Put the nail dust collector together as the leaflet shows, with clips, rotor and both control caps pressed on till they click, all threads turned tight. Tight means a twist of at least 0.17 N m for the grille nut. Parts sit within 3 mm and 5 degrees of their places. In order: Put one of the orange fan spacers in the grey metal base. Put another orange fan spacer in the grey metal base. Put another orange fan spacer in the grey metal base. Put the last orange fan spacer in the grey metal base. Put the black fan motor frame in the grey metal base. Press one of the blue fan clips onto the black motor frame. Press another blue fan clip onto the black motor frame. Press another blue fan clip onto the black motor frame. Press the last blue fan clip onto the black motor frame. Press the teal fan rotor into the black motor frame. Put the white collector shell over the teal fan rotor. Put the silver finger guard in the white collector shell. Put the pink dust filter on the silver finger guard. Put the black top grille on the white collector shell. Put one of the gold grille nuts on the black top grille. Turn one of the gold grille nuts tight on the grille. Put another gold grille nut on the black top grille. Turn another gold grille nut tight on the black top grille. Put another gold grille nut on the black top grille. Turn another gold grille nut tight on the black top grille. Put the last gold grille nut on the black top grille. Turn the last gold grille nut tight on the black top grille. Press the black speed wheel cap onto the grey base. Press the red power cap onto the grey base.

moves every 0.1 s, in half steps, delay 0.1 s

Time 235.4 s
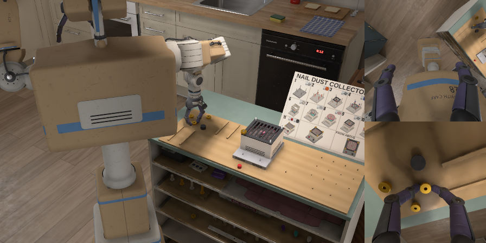C534 R507780661499600500417499444022t500481647i500520647e529672627 L400647607500600500597500522126t500575646i500426647e361581563

Rt500506497i500491496
Rt500509496i500486495
hold
hold
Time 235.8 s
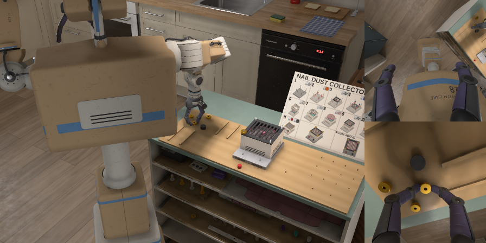C534 R507780661499600499417499444019t500482646i500519646e529672627 L400647607500600500597500522126t500575646i500426647e361581563

hold
hold
R500486498
R500474498
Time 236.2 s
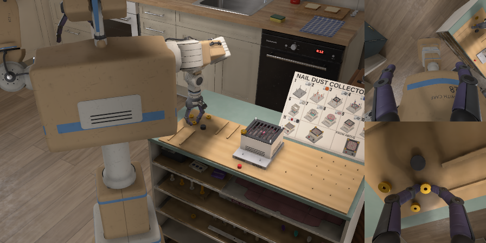C534 R507780661499600499417499444019t500482646i500518646e529672627 L400647607500600500597500522126t500575646i500426647e361581563

R502462496
R506452492500496500500
R524456484500486500500
R544466477500474500500e542466485
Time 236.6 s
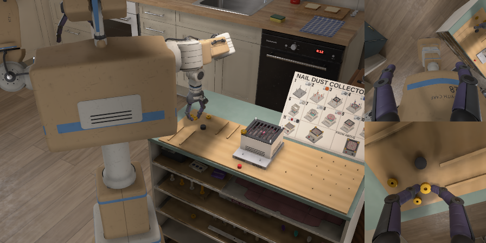C534 R509772660499600500419499442019t500482646i500518646e533668627 L400647607500600500597500522126t500575646i500426647e361581563

R568466465500460500500
R585462457498452500500
R591462453498448500500
R591462453500446500500
